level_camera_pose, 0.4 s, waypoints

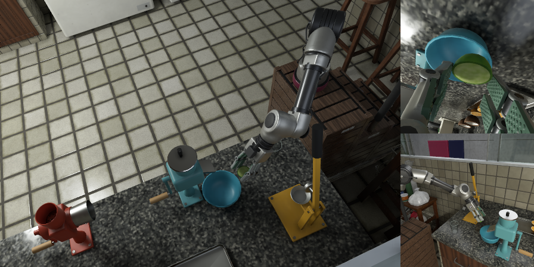R 58 1050 495, -51 81 -30, 51 0 -86, 50. Camera 1220, -8 84 54, 100 10 0
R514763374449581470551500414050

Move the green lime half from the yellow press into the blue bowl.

R509766375446581477539500408049
